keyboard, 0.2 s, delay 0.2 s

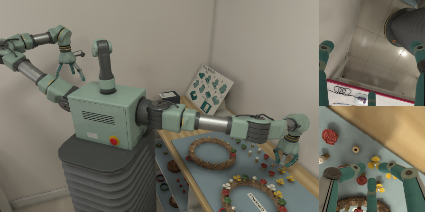R 586 767 819, -1 100 0, 37 0 -93, 28, tips 0 -22 147, 19 11 146, -19 11 146. L -507 459 1203, 0 100 0, 94 0 -34, 142, tips 0 82 147, 71 -41 147, -71 -41 147. Base. Camera 1657, 0 48 88, 100 1 0

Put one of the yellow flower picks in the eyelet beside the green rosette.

R> a1 f2
